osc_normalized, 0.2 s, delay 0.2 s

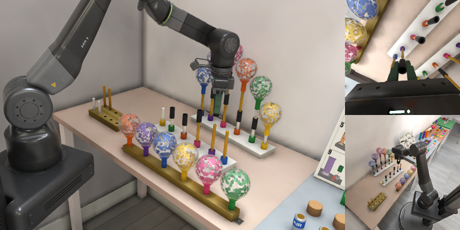R 465 -418 211, 0 0 -100, 94 34 0, 18. Base. Camera -518 -669 661, 83 35 -43, 41 -91 4

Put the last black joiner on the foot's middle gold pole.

[0.002, 0.000, -0.105, 0.000, 0.000, 0.000, 1.00, 0.000, 0.000, 0.000]
